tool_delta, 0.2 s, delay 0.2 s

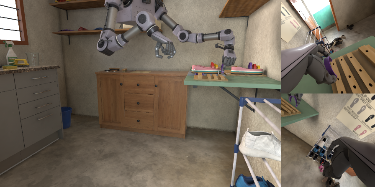R 125 33 969, 0 100 0, 95 0 -30, 12, tips 15 27 108, 23 65 110, 5 44 74, -11 40 66, -27 38 59. L 569 111 1278, -16 99 3, 18 -1 98, 38, tips 15 -10 125, 24 -82 126, 5 -44 64, -12 -41 57, -28 -39 52. Base. Camera 1049, 0 22 98, 100 0 0

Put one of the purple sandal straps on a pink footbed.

R500500500500500500501t500500500i500500500m500500500r500500500l500500500 L511519465500500500486t501492500i499508499m500500500r500500500l500499499 B500500500
